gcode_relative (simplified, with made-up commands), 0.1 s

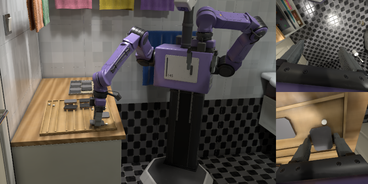R 613 -275 29, 7 -11 -99, 80 59 -1, 63. L 485 173 318, 0 0 -100, 0 100 0, 94. Base. Camera 1651 367 597, -87 -36 -33, -39 92 3

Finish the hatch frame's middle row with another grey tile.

T1 G91 G1 X0.0 Y0.0 Z0.0 A0.0 B0.0 C0.0 S54.8
